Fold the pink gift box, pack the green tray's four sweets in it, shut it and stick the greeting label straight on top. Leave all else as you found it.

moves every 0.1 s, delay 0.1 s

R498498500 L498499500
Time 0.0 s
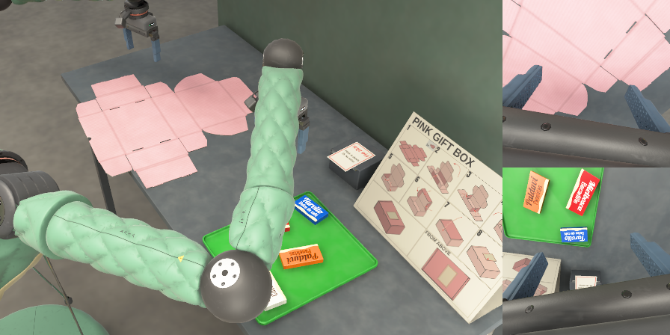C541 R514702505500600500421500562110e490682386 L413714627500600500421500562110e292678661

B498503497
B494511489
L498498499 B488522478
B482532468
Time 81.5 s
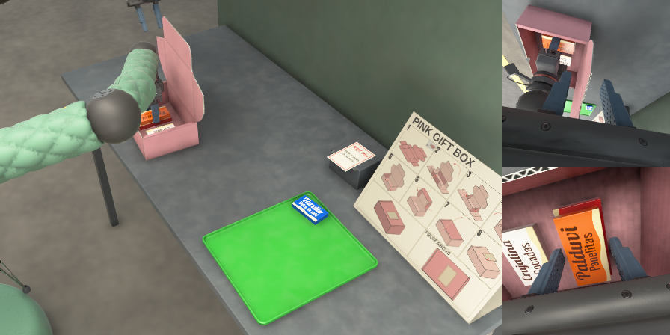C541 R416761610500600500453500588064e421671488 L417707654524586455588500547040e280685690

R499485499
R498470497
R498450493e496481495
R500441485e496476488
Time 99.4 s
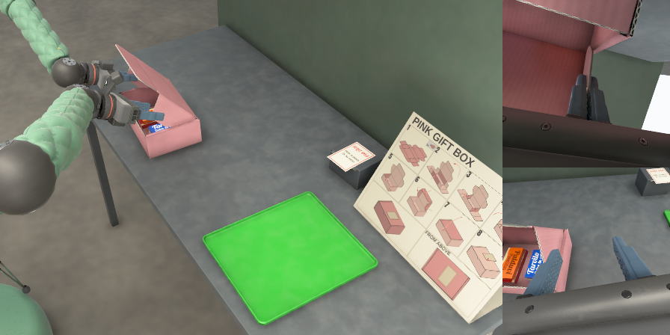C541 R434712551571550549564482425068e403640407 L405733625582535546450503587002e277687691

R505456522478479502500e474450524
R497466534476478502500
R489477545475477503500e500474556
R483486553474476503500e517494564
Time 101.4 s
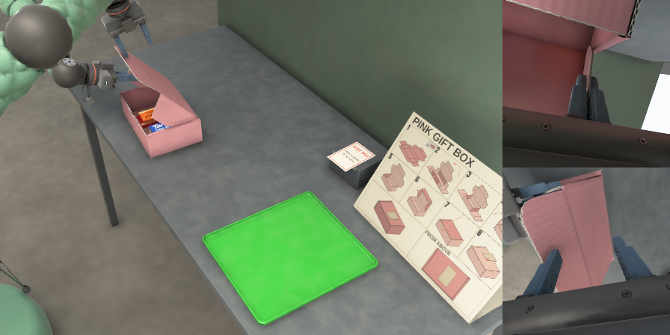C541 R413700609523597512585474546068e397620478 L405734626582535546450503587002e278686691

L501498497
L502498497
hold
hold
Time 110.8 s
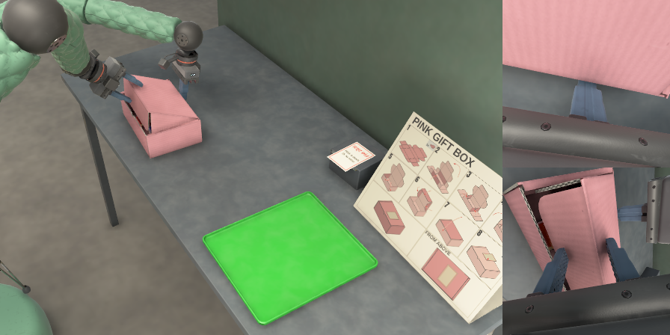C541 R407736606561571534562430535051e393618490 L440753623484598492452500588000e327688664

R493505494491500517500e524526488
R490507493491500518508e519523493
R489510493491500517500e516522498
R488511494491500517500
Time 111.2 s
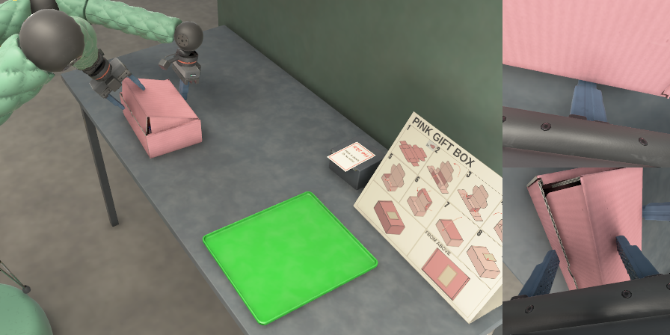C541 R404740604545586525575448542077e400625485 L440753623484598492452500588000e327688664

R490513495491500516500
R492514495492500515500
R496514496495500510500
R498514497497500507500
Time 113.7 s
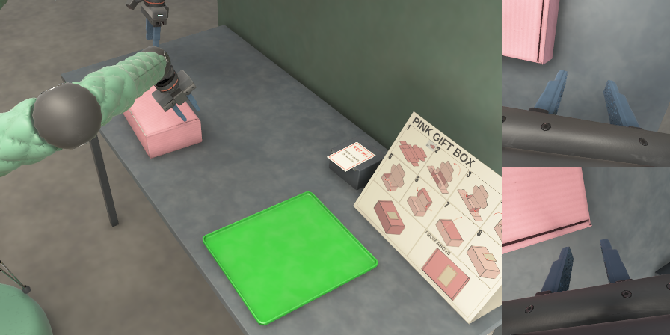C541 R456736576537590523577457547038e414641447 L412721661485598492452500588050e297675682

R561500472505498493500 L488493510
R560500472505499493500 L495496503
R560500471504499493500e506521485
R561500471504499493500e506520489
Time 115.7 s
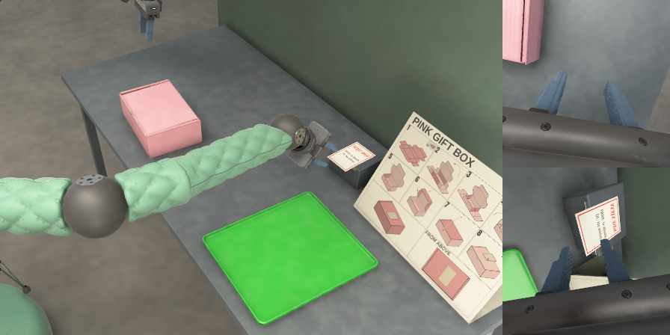C541 R549738534557571542557429542038e424678427 L408719665484598492452500588050e290675685

R498498501 L499499501
R497498502 L498499502
L497499502
hold
hold
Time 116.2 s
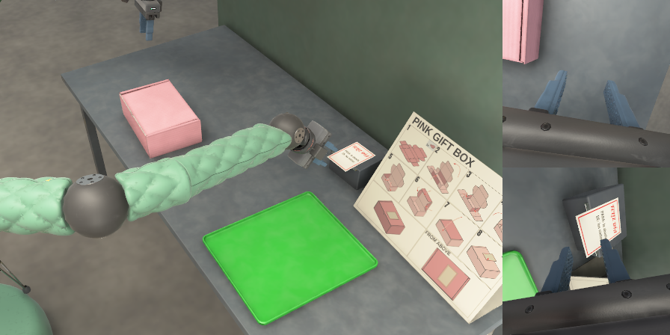C541 R549739535557571542557429542038e424677427 L407719666484598492452500588050e289675685

hold
R505504503
R512510507
R515515510
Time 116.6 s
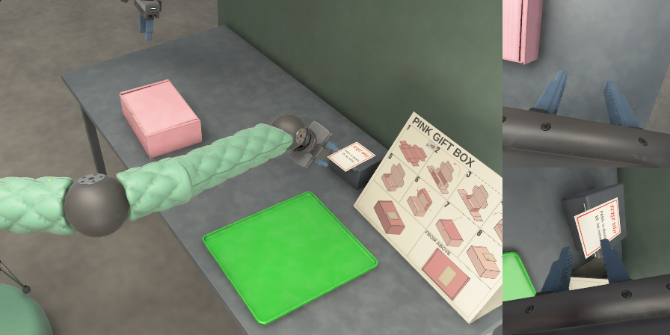C541 R552741536557571542557430542038e425680431 L407719666484598492452500588050e289675685

R515514509
R513515509
R511512509
R506506506
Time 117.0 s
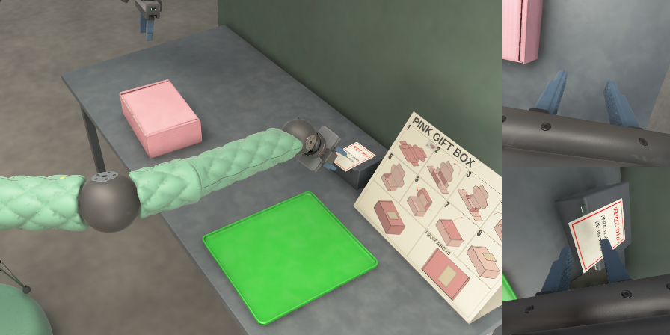C541 R557747539556571542557430542038e426685437 L407719666484598492452500588050e289675685

R502496503500501499484
R500488500
R499486500
R499491500
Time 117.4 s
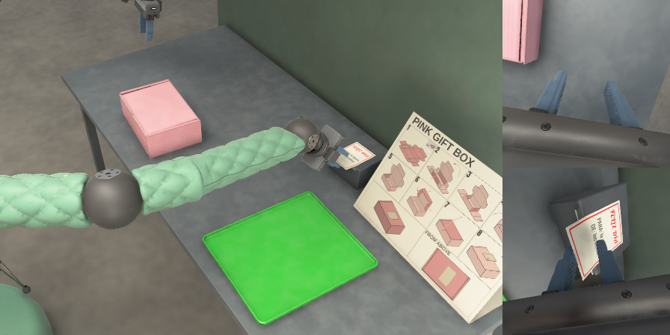C541 R559746541557571541557429542022e427686440 L407719666484598492452500588050e289675685

R499496500
hold
R498498499500500500478
hold
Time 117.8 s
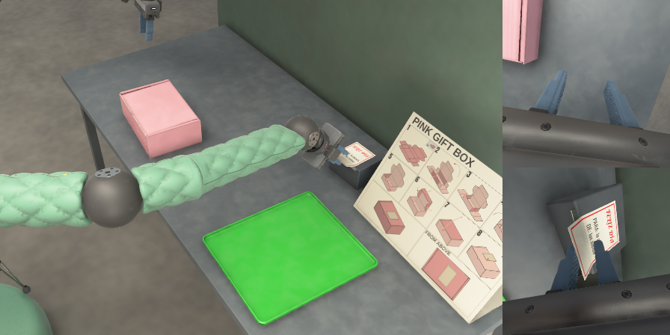C541 R559745541557571541557429542012e427686441 L407719666484598492452500588050e289675685

hold
R497499499
hold
R499496500
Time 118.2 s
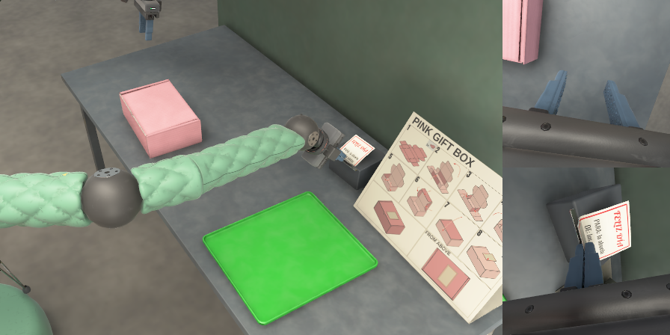C541 R559744541558570542557429542000e427685440 L407719666484598492452500588050e289675685

R499491500
R500483500
R501475501
R501468503e501497520
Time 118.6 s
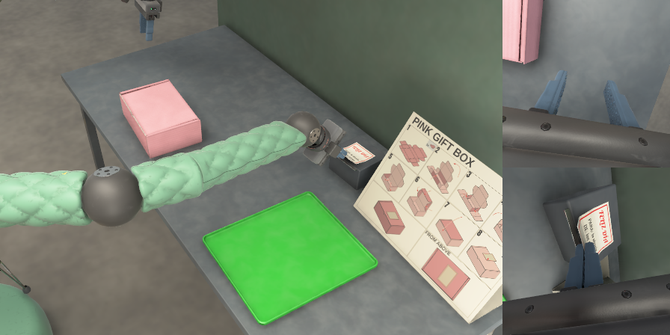C541 R560741541557571541557429542000e427684441 L407719666484598492452500588050e289675685

R503462504e501495524
R504456505e501495527
R504458505e501497528
R503471502
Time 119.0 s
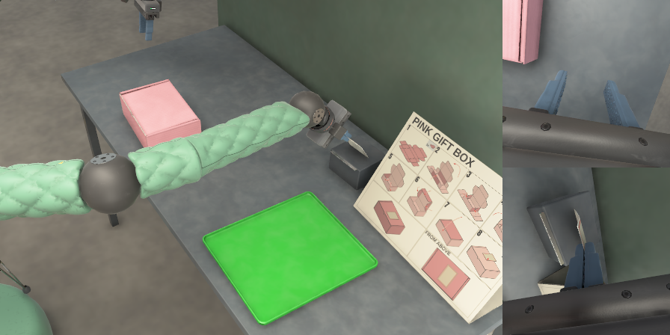C541 R562726543557571541557429542000e426679444 L407719666484598492452500588050e289675685

R500488500
hold
hold
hold
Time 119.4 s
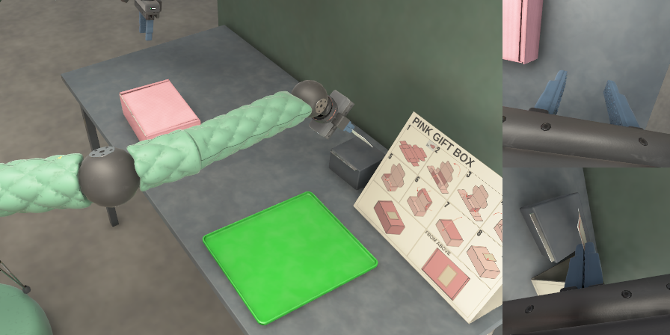C541 R562721543557571541557429542000e426677446 L407719666484598492452500588050e289675685

hold
hold
R498497499
hold
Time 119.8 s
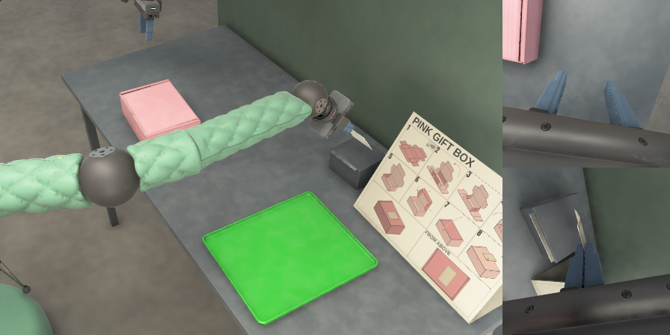C541 R562721543557571541557429542000e426677446 L407719666484598492452500588050e289675685

hold
hold
R486496504
R472494510
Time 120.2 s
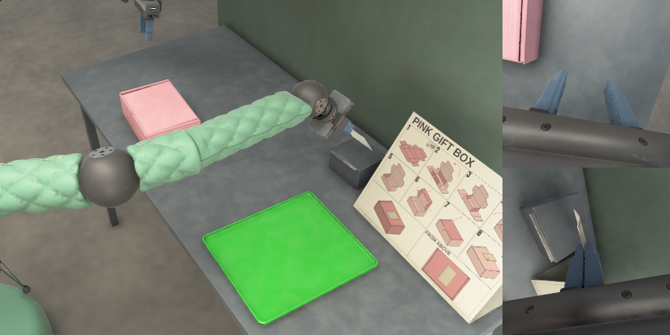C541 R562721543557571541557429542000e426677446 L407719666484598492452500588050e289675685

R456491516500501500500
R445490521500502500500
R438490525500502500500
R437491525500502500500e492475497
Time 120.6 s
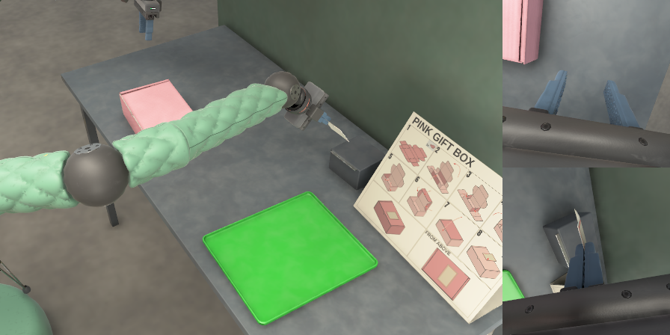C541 R544719551558570541557429541000e423668438 L407719666484598492452500588050e289675685

R438493525500502501500e492476502
R439493525500502501500
R439495525
R438496524500502500500e498492506
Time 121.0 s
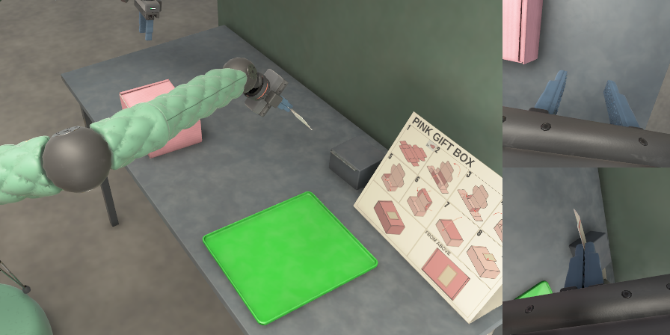C541 R516716562560570539559429539000e417653433 L407719666484598492452500588050e290676685

R438497524e502501507
R439497524500502500500
R439498524499502501500
R437498525499502501500
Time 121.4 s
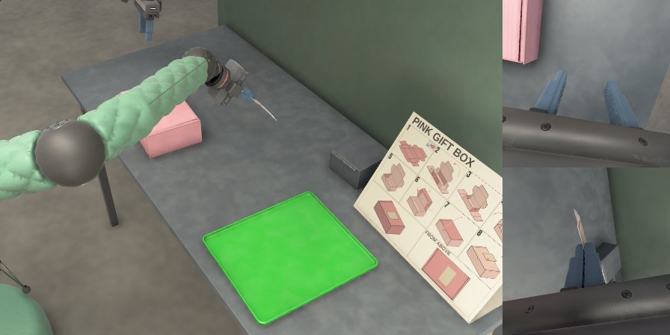C541 R494715571561570537560429537000e416651433 L407719666484598492452500588050e290675685

R439499524500502501500e499490523
R439499524500502500500e498489526
R439500524500502500500e498490529
R439502524e499492531
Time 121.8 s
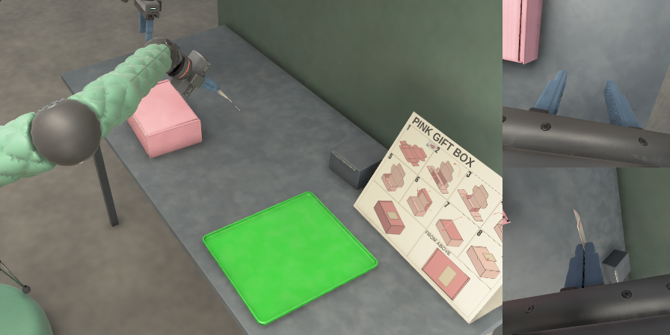C541 R469715581562570535561429536000e414644439 L407719666484598492452500588050e290675685

R440503523500502500500e499492533
R439504523e498492537
R438505524e497494539
R441504523500501501500e497495539
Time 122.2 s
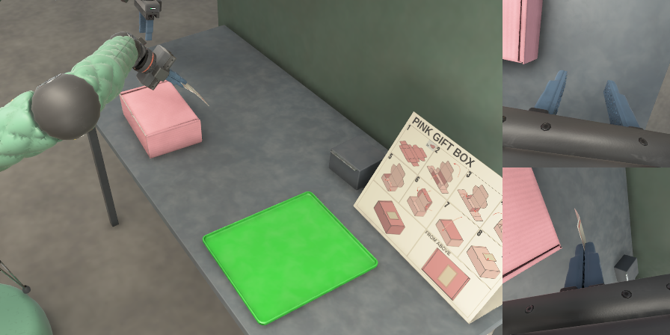C541 R444717591563570534561429534000e413639450 L407719666484598492452500588050e290675685

R452504518e498498534
R465503513e499500527 L500498498
R481501506
R494499501
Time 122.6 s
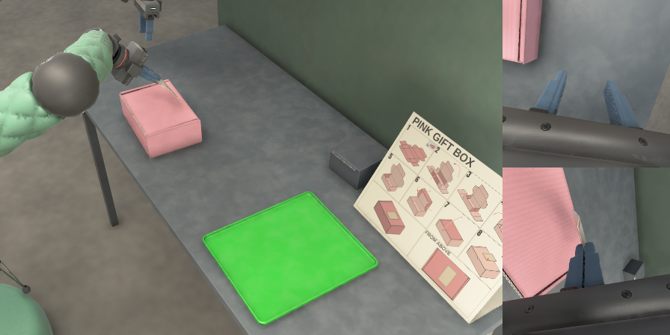C541 R426719599562571533562429534000e410635462 L407719666484598492452500588050e290675685

hold
hold
hold
hold
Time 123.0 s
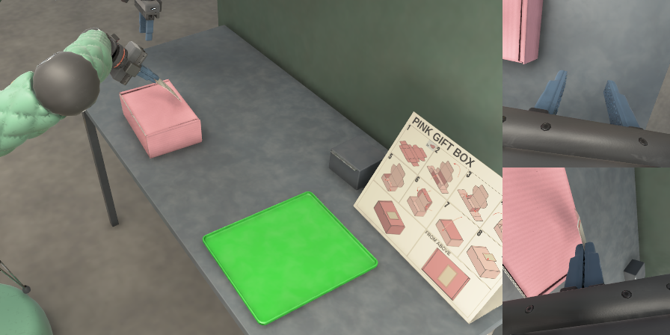C541 R426719599562571533562430534000e410635463 L407719666484598492452500588050e290675685

R500499498
hold
hold
hold
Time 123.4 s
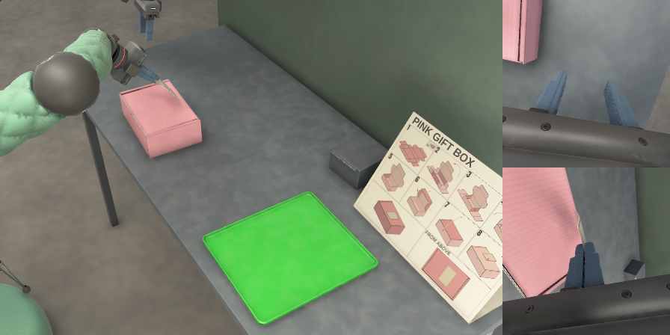C541 R426719599562571533562430534000e410635463 L407719666484598492452500588050e290675685

hold
R499510498
R497521497501500499500
R493525495
R488519493e506511506
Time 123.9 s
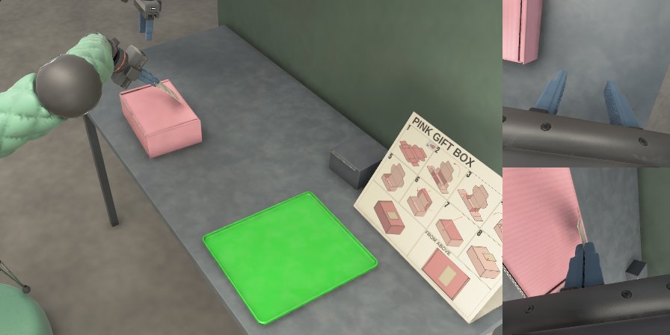C541 R426724599563571533562429534000e412638464 L407719666484598492452500588050e290675685

R486517492e504509507
R487518492e505511507
R490519493e507514508
R493519494e507514508
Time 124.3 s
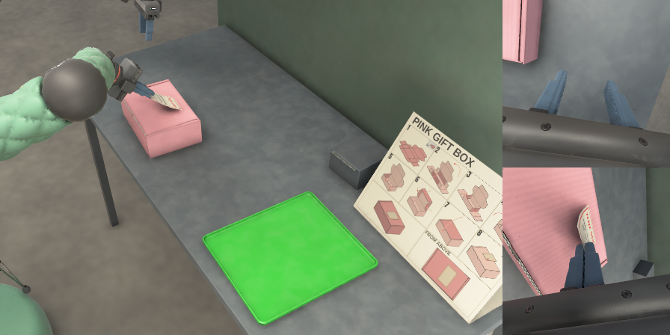C541 R421732596563570534562429533000e413640465 L407719666484598492452500588050e290676685

R495517496e507514507
R497514498500500500516e505513508
R499507499
hold
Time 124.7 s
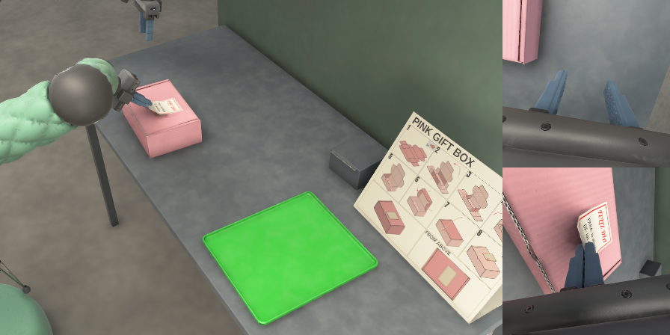C541 R419740595563570534562429533012e415644468 L407720666484598492452500588050e290676685

hold
R498499498
R492499494
R484499490
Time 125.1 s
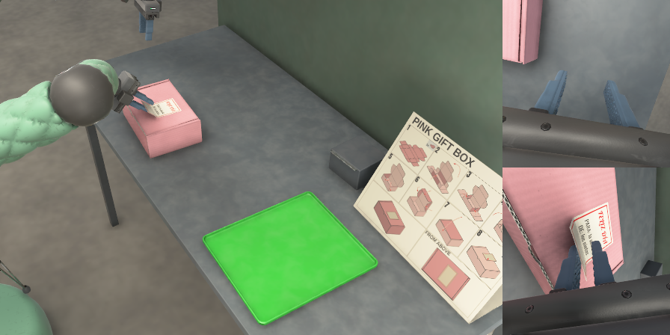C541 R419740595563570534562429533016e415644468 L407719666484598492452500588050e290676685

R477498487
R476496486e499497501
R485492491
R496490497500500501484
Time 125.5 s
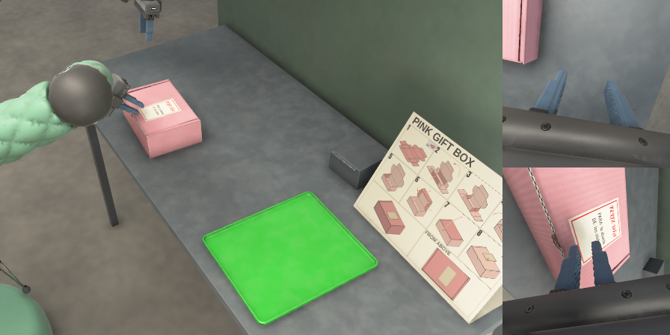C541 R410740590563570534562429533016e414642466 L407719666484598492452500588050e290675685

R509494504
R517500508
R519508510
R519514509e506515512
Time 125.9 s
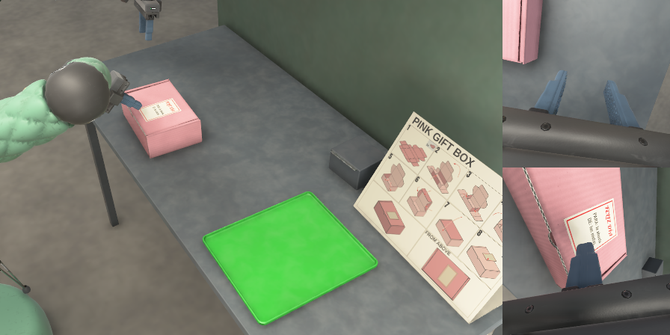C541 R413738592562571534562429533000e414643466 L407719666484598492452500588050e290675685

R511516505
R504515501
R499510498
R500502498
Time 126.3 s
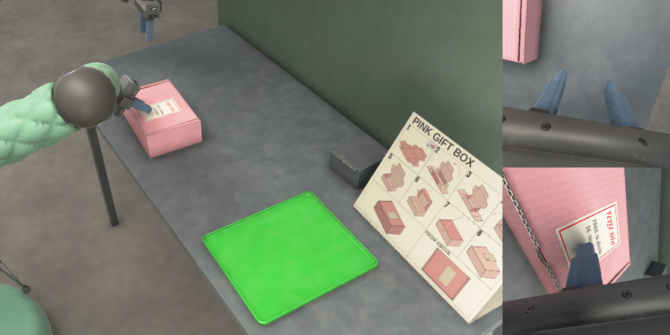C541 R418745595562571534562429533000e416647469 L407719666484598492452500588050e290675685

R501496499500500500500
R505490501
R517489508
R526494513e502506508
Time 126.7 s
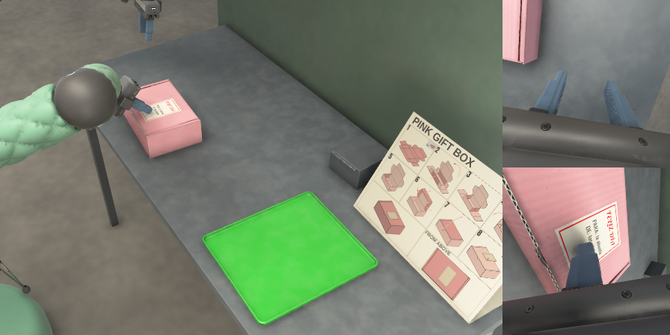C541 R419744595563570534562429533000e416647468 L407720666484598492452500588050e290676685

R520505510
R508511503
R500509499
R499503498
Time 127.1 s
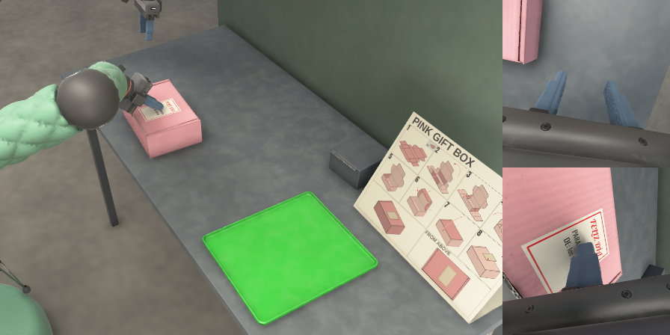C541 R427745599563570534562429533000e416648470 L407720666484598492452500588050e290675685

R500497499
R504491501
R517490508
R526494513e502507511
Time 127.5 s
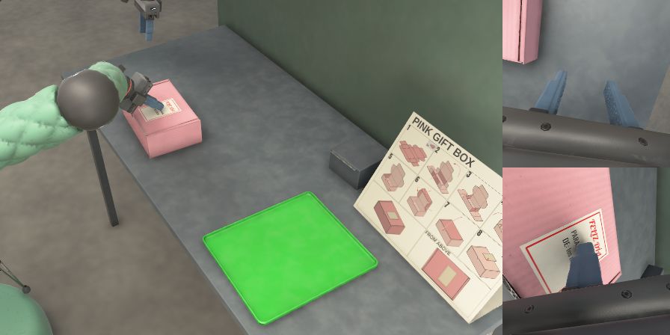C541 R427743600563570534562429533000e416648470 L407720666484598492452500588050e290676685

R520505510e503510513
R508511504
R499509499
R499504498
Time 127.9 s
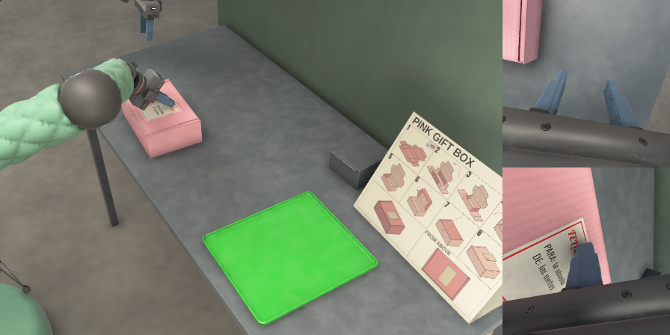C541 R435744604563570534562429533000e417650472 L407720666484598492452500588050e290675685

R501498499
R502492500
R503490500
hold
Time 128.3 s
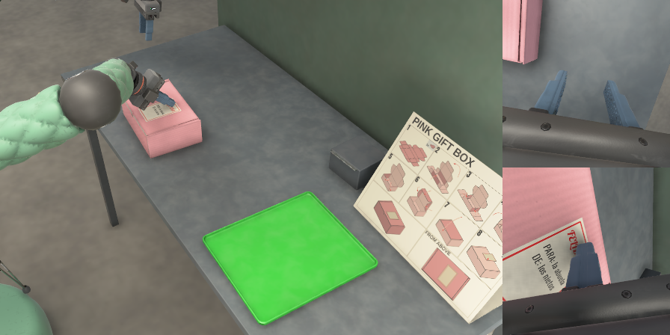C541 R435744604563570534562429533000e417650472 L407720666484598492452500588050e290675685

hold
R498498499
R499497499500500500540
R499486496500500500540
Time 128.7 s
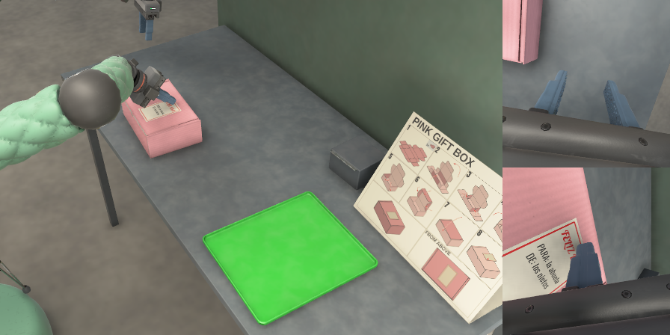C541 R436742604563570534562429533000e416649471 L407719666484598492452500588050e290675685

R500472489500500500540e496489490
R500458477500500500536e494482475
R501452463e493480461
R503460448e495486446
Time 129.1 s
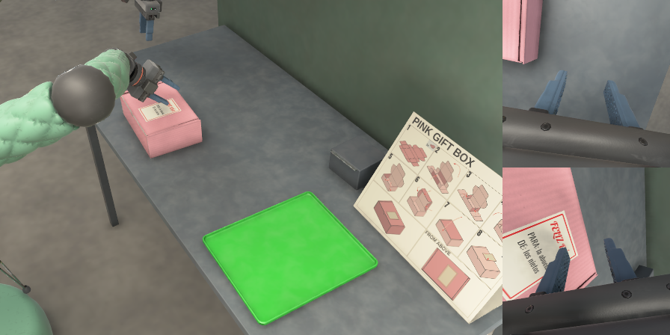C541 R436733600562571534562429534050e414643465 L407720666484598492453500588050e290675685

R506473437e496494438
R507483431e495502434
R507484431e492504432
R506484432e489507432
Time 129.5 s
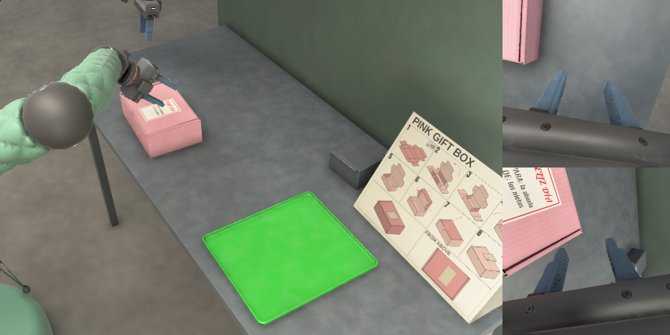C541 R438720573563570534562429533050e410639431 L407719666484598492452500588050e290676685

R505483434e487509433
R504487445e488511446
R503490460e491510463
R502495479e497506483
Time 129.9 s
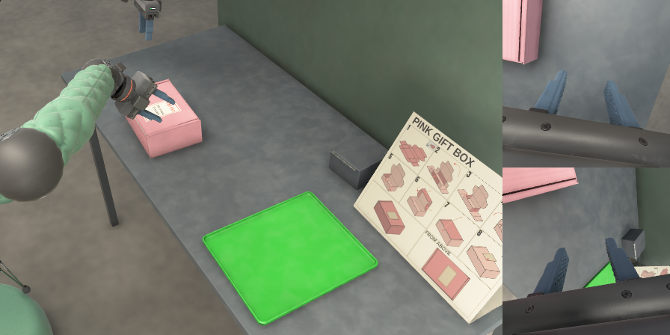C541 R440714551562570534562429533050e405641410 L407719666484598492452500588050e290676685

hold
hold
R499499500
hold
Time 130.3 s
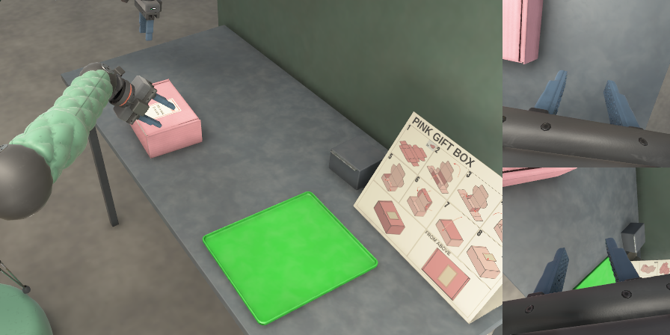C541 R441714546562571534562429534050e403642405 L407720666484598492452500588050e290676685

hold
hold
hold
hold
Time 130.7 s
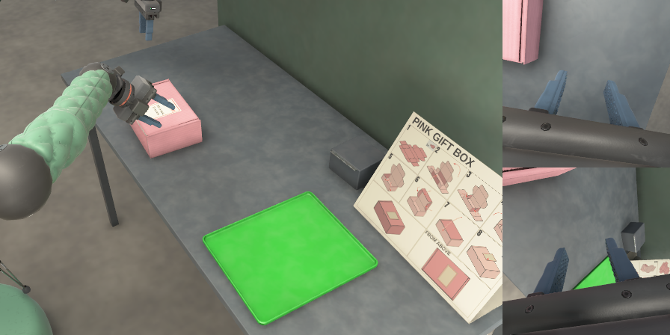C541 R441713545562571534562429533050e403642404 L407719666484598492452500588050e290675685

hold
hold
hold
hold
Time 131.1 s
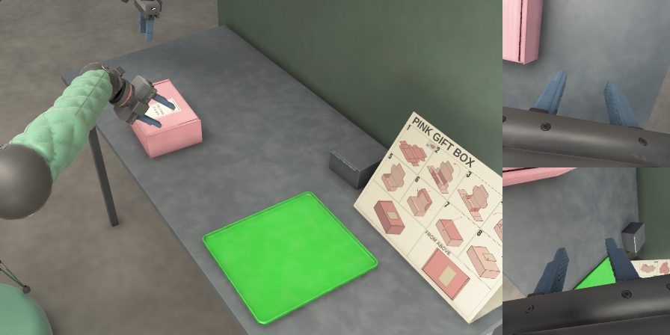C541 R441713546562571534562429533050e403642405 L407719666484598492452500588050e290675685

hold
hold
hold
hold
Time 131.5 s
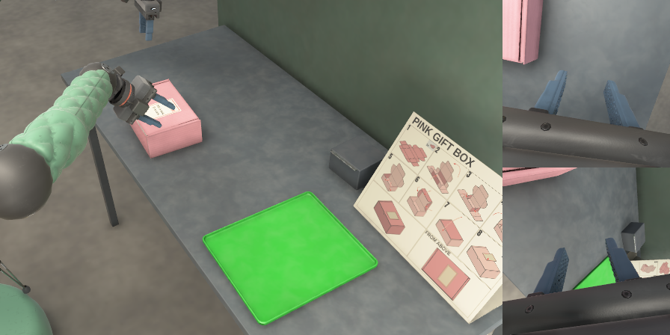C541 R441713546562571534562429533050e403642405 L407719666484598492452500588050e290675685

done
